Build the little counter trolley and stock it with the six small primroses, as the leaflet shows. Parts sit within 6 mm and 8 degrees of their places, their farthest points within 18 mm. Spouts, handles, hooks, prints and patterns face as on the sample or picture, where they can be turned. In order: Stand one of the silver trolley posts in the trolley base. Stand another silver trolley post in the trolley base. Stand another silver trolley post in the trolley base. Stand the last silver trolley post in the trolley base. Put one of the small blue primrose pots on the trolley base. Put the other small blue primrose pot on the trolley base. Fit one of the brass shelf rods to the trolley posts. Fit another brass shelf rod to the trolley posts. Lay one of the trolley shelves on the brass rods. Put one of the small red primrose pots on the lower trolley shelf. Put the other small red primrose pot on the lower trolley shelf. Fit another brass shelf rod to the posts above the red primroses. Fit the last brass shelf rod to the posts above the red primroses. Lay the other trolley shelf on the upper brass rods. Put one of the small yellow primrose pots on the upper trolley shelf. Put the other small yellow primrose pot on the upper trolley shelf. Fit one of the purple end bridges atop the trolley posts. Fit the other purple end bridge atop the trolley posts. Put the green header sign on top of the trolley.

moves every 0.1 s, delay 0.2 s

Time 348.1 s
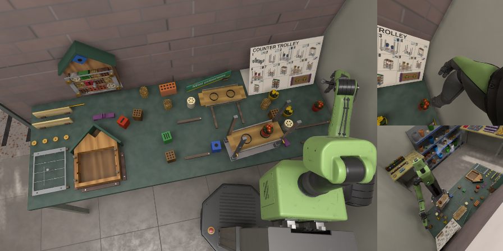C567 R674772420505599514554486583069t515504624i523589626m506589626r490540566e658764328

R519551506495502501500
R519551502495502501500
R518548499496501500500
R515541497497501500500
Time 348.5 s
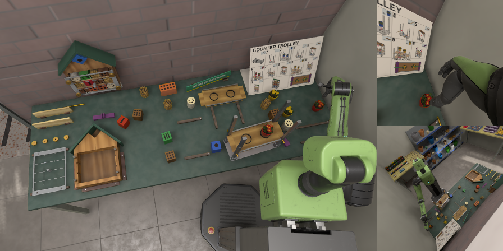C567 R683797423503600504557495582069t515504624i523589626m506589626r490540566e658764329

R512533496497501500500
R508521496498501500500
R505512498
R502506498499500500500
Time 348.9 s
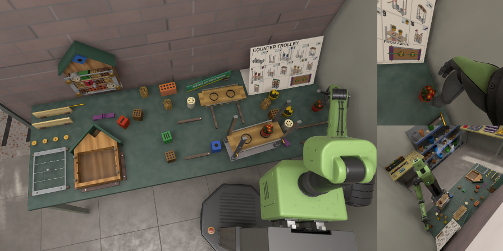C567 R688811422503600500558498582069t515504624i523589626m506589626r490540566e659764329

hold
hold
hold
hold
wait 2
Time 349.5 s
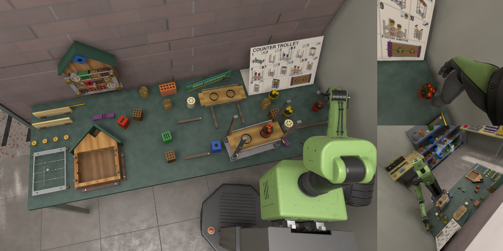C567 R689813421503600499558499582069t515504624i523589626m506589626r490540566e659764329

R500504501
R500510501
R500520501501500501500
R501527501501499501500
R501528501500499501500
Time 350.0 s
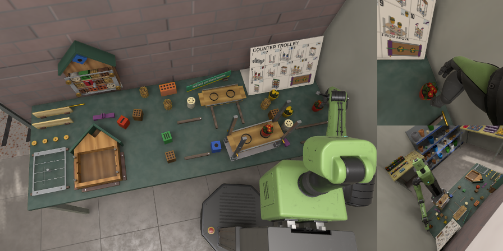C567 R689817422502600500558499582069t515504624i523589626m506589626r490540566e658764330

R501525501500499501500
R500520500
R500515500
R500512500
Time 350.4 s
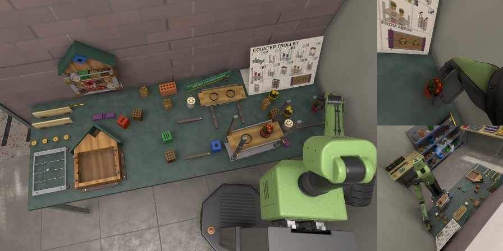C567 R689828422500600500557500582069t515504624i523589626m506589626r490540566e657762332

R500511499500499500500
R500509500
R500506500
R500503500
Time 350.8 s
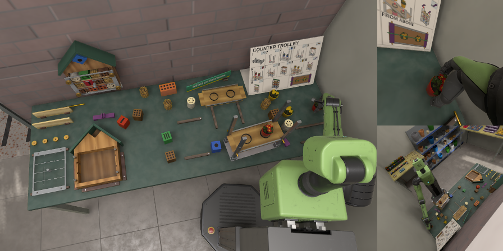C567 R689833422500600500556500583069t515504624i523589626m506589626r490540566e656761334

hold
hold
Rt500504500i500497500m500496500
Rt500505500i500496500m500495500
Ri500496500m500495500
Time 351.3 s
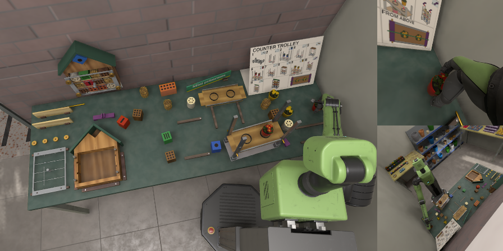C567 R689834422500600500556500583068t515505624i523588626m506588626r490540566e656761335

Rt500504500i500496500m500495500
Rt500504500i500496500m500495500
Rt500504500i500496500m500495500
Rt500504500i500495500m500494500
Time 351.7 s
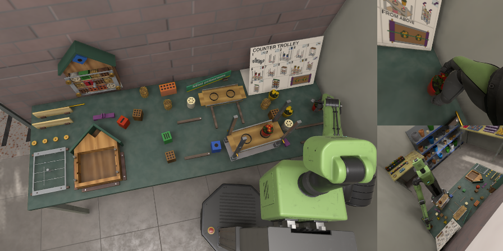C567 R689834422500600500556500583058t515510624i523583626m506582626r490540566e656761335

Rt500504500i500495500m500494500
Rt500504500i500495500m500494500
Rt500499500i500495500m500499499
Ri500495500
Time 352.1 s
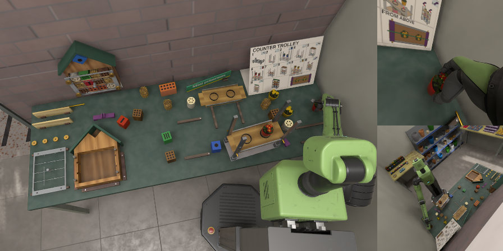C567 R689834422500600500556500583047t515514625i523577626m506575626r490540566e656761335

Rt500503500i500499500m500497499
Rt501509499i500499499m500495499r500500499
Rt501513498i500497499m500494499r500500497
Ri500496499
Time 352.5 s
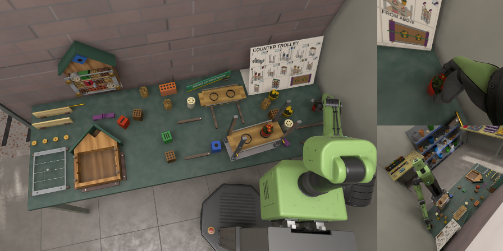C567 R689834422500600500556500583047t515513625i524575626m506574625r490540566e656761335

Rt500511499i500495500m500494499r500500497
Rt500510499r500500497
Ri499495499m500493498r500500497
hold
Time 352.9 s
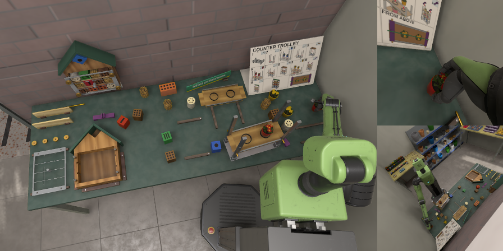C567 R689834422500600500556500583045t515515624i524575626m506574625r490540562e656761335

Rr500498499
Rm500495499
hold
Rr500499500
hold
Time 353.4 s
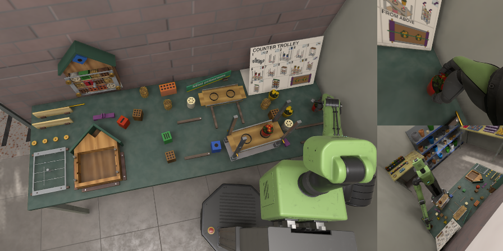C567 R689834422500600500556500583045t515515624i523575625m506574625r490539560e656761335

Rr500499501
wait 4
R499496500
R499492500
R500486500500501500500
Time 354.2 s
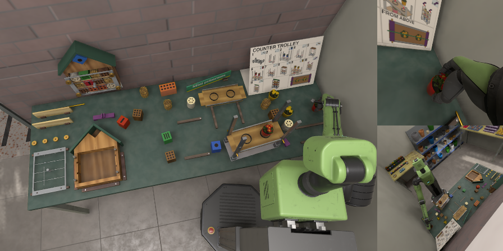C567 R689833422500600500556500583045t515515624i523575625m506574625r490537561e656761334

R500482500
R500476500500501499500
R500472500500501499500
R500469500500501499500
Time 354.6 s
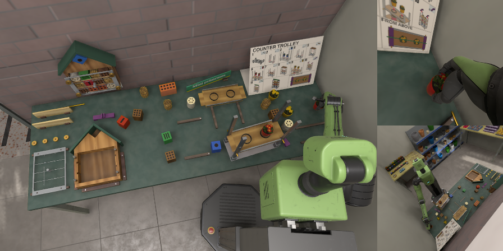C567 R689826422501600500557500582045t515515624i523575625m506574625r490537561e657763331

R500470500500501499500
R499478500
R499486500
R499494500
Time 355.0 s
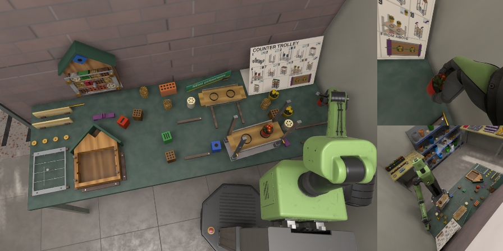C567 R689814422502600500558498581045t515515624i523575625m506574625r490537561e659763329

R500497500500500500500
hold
R500500500
hold
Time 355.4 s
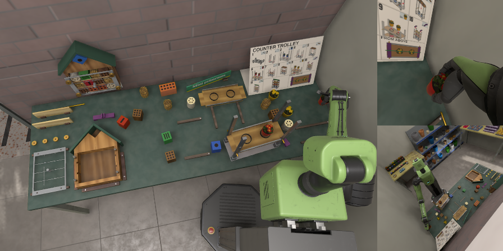C567 R689812422503600500558498581045t515515624i523575625m506574625r490537561e659763329

hold
hold
R499494501
R499487501
R497476501
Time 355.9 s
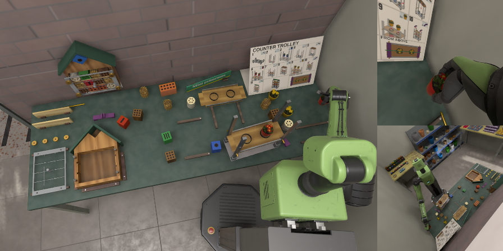C567 R689813422503600500558498581045t515515624i523575625m506574625r490537561e659763329

R495467501500501499500
R492457501
R489451499501500499500
R486449498502499499500
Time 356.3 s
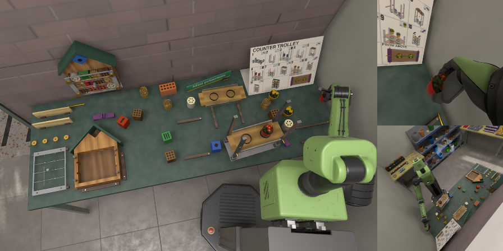C567 R688801422503600500559498581045t515515624i523575625m506574625r490537561e660762330

R484450496502499499500
R483450495503498499500
R481451493503498499500
R480451491503497499500
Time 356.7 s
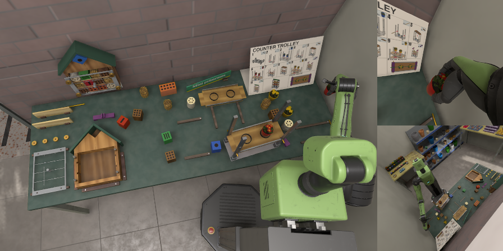C567 R683782422505600503558495581045t515515624i523575625m506574625r490537561e660761331

R479452489504497499500
R478453487505497499500
R477454486505496499500
R477457485505495499500
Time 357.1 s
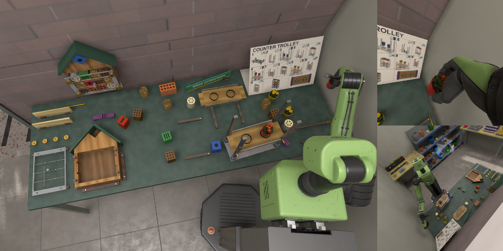C567 R675761418506599509554489583045t515515624i523575625m506574625r490537561e659760334

R478460484505496499500
R482466485505496499500
R485473488504496499500
R489482492503497500500
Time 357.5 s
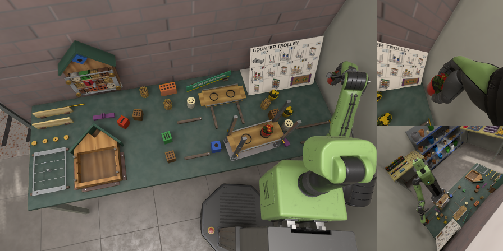C567 R664741411507598519548480585045t515515624i523575625m506574625r490537561e657757339

R493489496
R497495498
hold
hold
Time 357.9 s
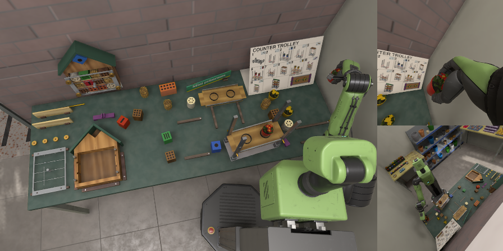C567 R660734408507597523545477586045t515515624i523575625m506574625r490537561e655756341

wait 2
R500500500
R501501500
hold
R500500500
hold
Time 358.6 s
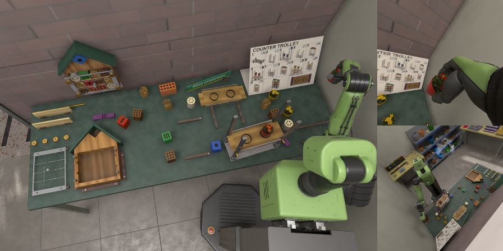C567 R661734408507597522545477586045t515515624i523575625m506574625r490537561e655756341

hold
B498500504
B492500514
B484500529
B477499545
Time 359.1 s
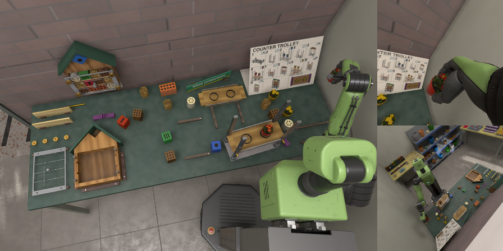C567 R659734408507597522544477587045t515515624i523575625m506574625r490537561e654756340

R498498497 B470498559
B464498568
R499499500 B461497573
B460497577
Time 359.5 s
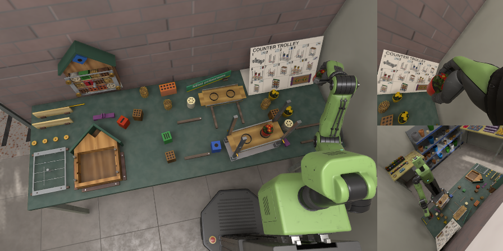C567 R636734406503597523530477592045t515515624i523575625m506574625r490537561e643756338

B460497576
B462497571
B466497564
B471498553
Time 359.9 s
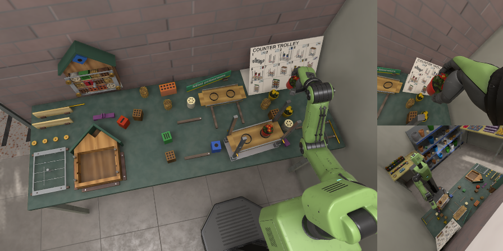C567 R610734398499597523512477597045t515515624i523575625m506574625r490537561e631756334

B478498539
R501501501 B486499525
hold
R500501502
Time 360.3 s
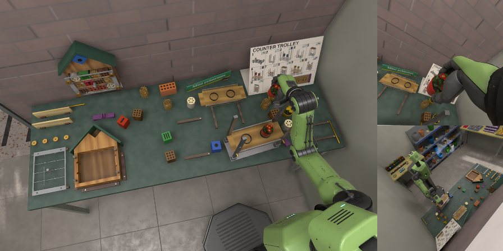C567 R591734389495597523498477597045t515515624i523575625m506574625r490537561e619756328

hold
R500500500
hold
hold
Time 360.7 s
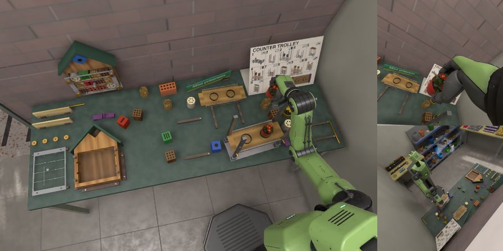C567 R590734389495597523497477597045t515515624i523575625m506574625r490537561e619756328

hold
hold
R498503499500499499500
R496507496500497498500
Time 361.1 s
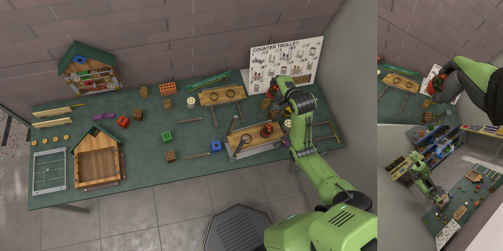C567 R590734389495597523497477597045t515515624i523575625m506574625r490537561e619756328

R493515492499494496500
R489523489497491494500
R486532485496488493500
R485538481496486493500
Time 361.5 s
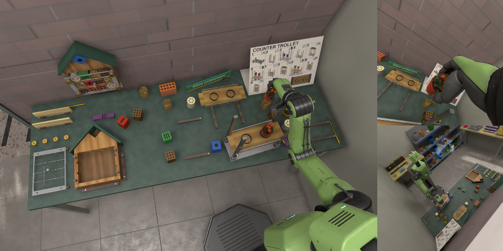C567 R588740386499598520488480597045t515515624i523575625m506574625r490537561e617760324

R484542478496486493500
R484543477495487494500
R485543476494489496500
R485544475494490498500
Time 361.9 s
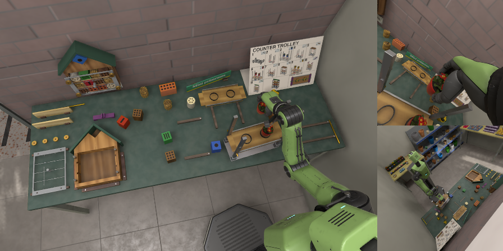C567 R581758377505599514467488594045t515515624i523575625m506574625r490537561e614769311

R486542475494492499500
R487539476494494501500
R490534479495497502500
R492527483495499502500
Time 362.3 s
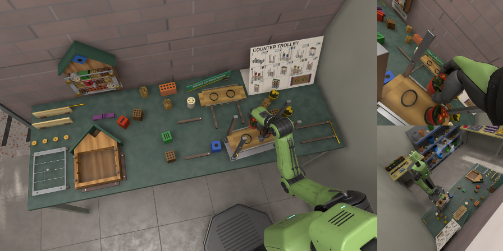C567 R576774368506600507456496590045t515515624i523575625m506574625r490537561e613775300

R495518489
R496510493498500501500
R498504496499500501500
hold
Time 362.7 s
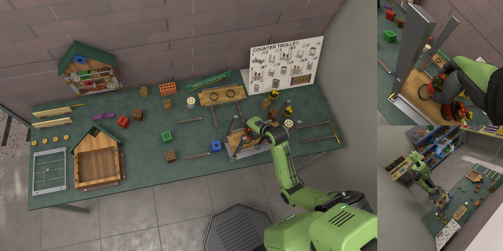C567 R573784361503600501455500589045t515515624i523575625m506574625r490537561e612779289

hold
hold
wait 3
R500504501
R500510501
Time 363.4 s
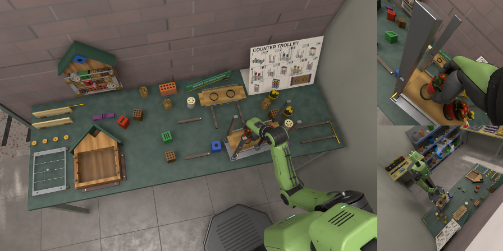C567 R573785361503600501455500589045t515515624i523575625m506574625r490537561e612779288

R500514501
R500515501501500500500
R500513501
R500510500
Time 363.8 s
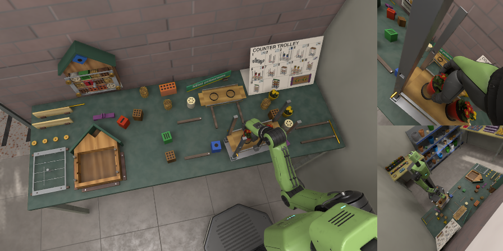C567 R573789361503600501455500589045t515515624i523575625m506574625r490537561e613780287

R500507500
R500506500
hold
hold
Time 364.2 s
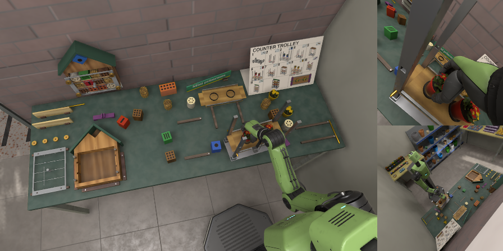C567 R573794361503600502455500589045t515515624i523575625m506574625r490537561e614781284

hold
Rt497490499i500505500m500504500r500499500
Rm501504501
Ri499505500m501505501
Rt499494500i499505500m500504500r500499501
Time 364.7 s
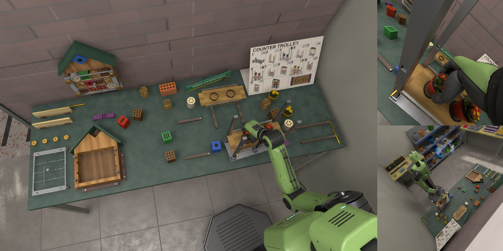C567 R573794361503600502455500589054t513508624i523578625m506576626r490537561e614781284

Rt500499501i499505500m498503500
Rt500502501i499505500m498503500
Ri499504500m498503500
Ri499503500m499503500
